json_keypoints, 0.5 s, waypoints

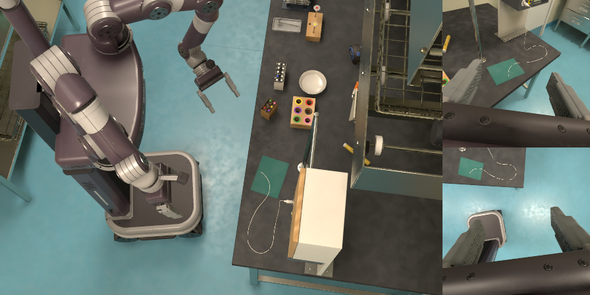R 253 -362 629, 33 -8 -94, 2 -100 9, 94. L 391 69 292, 48 -78 -39, -86 -51 -4, 94. Camera 430 -780 2037, -3 36 -93, 100 -6 -6
{"right": {"points": [212.9, -352.2, 742.0, 252.1, -304.8, 624.2, 254.0, -418.3, 634.3]}, "left": {"points": [333.2, 163.2, 338.7, 342.1, 40.2, 289.2, 440.2, 98.1, 294.3]}}

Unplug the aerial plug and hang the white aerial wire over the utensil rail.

{"right": {"points": [272.2, -359.7, 686.8, 280.3, -327.9, 558.0, 336.6, -422.1, 588.8]}, "left": {"points": [333.5, 162.8, 338.6, 342.5, 39.9, 289.0, 440.5, 97.8, 294.2]}}
